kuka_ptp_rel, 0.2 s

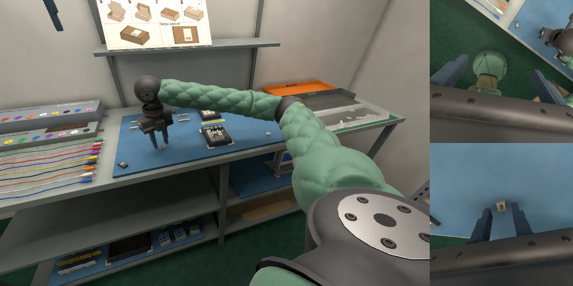R joints 74 54 -68 116 85 -102 60, 692 -252 44, 0 0 -100, 1 -100 0, 34. L joints 125 25 -88 98 -57 101 -104, 640 -27 436, 0 0 -100, 0 -100 0, 110. Torso joints 489. Base. Camera 129 -58 462, 62 -51 -60, -64 -77 0

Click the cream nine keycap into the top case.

R: PTP_REL {A1 -0.52, A2 0.02, A3 -0.21, A4 -0.03, A5 -0.55, A6 0.44, A7 -0.13}
